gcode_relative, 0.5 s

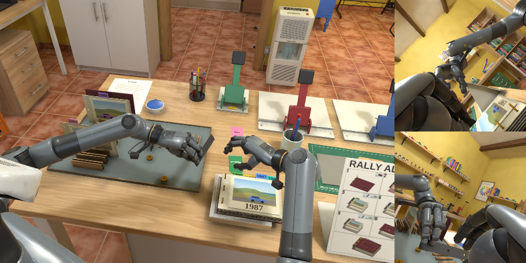R 637 -114 203, -4 65 -75, 30 73 62, 36, tips 16 20 123, 26 73 125, 6 73 124, -13 40 66. L 608 6 158, 27 -63 -73, -5 75 -66, 0, tips 16 -41 123, 24 -54 125, 6 -54 124, -13 -42 57. Base. Camera 12 -329 870, 66 37 -65, 50 -86 3

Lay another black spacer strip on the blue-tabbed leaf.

T1 G91 G1 X6.6 Y33.9 Z17.8 A3.1 B-12.4 C10.4 S35.9
T2 G91 G1 X-22.9 Y-51.3 Z15.5 A-6.6 B-2.9 C-4.5 S0.0
